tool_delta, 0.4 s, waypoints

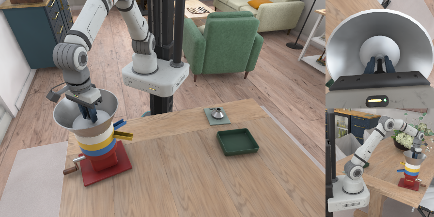R -251 481 505, 0 100 0, -88 0 47, 28. Base. Camera 756, 0 66 75, 100 0 0

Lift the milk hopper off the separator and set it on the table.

R500500490500500500492 B500500500
